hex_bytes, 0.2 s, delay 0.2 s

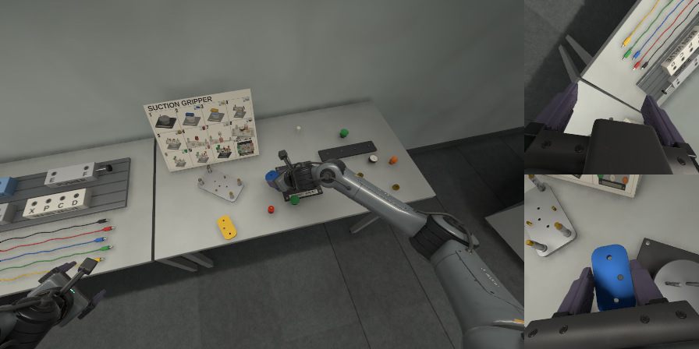R 55 742 393, -37 83 42, 74 -1 67, 52. L -455 606 23, -32 88 35, -64 -47 61, 94. Base. Camera 849, 0 87 49, 100 0 0

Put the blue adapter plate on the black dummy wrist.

76191A706A1D7F24E18E5800800800800800800000800800800
